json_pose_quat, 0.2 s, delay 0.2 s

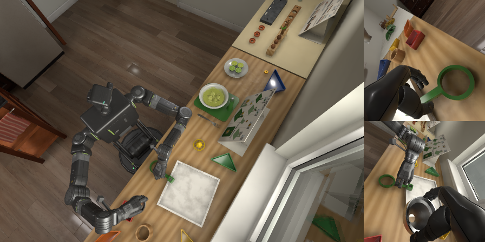R 552 -214 263, 0 0 -100, 17 99 0, 85, tips 15 -4 125, 23 97 125, 6 97 126, -10 43 56, -22 42 51. L 477 -10 61, 16 7 -98, -13 99 5, 38, tips 15 -20 124, 23 -73 126, 7 -73 125, -10 -40 66, -21 -39 60. Base. Camera 796 1 1387, -33 23 -92, 70 71 -8
{"right": {"position": [0.552, -0.214, 0.263], "rotation": [0.001, 0.086, 0.996, -0.001], "gripper": 0.085, "thumb": [0.015, -0.004, 0.125], "index": [0.023, 0.097, 0.125], "middle": [0.006, 0.097, 0.126], "ring": [-0.010, 0.043, 0.056], "little": [-0.022, 0.042, 0.051]}, "left": {"position": [0.477, -0.010, 0.061], "rotation": [0.082, -0.061, 0.994, 0.032], "gripper": 0.038, "thumb": [0.015, -0.020, 0.124], "index": [0.023, -0.073, 0.126], "middle": [0.007, -0.073, 0.125], "ring": [-0.010, -0.040, 0.066], "little": [-0.021, -0.039, 0.060]}, "base": [0.000, 0.000, 0.000]}

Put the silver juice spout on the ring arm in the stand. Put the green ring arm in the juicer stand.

{"right": {"gripper": 0.071, "thumb": [0.016, 0.016, 0.127], "index": [0.022, 0.086, 0.127], "middle": [0.006, 0.088, 0.126], "ring": [-0.011, 0.043, 0.056]}, "left": {"position": [0.479, -0.008, 0.033], "rotation": [0.080, -0.065, 0.994, 0.034], "gripper": 0.039, "little": [-0.022, -0.040, 0.059]}}
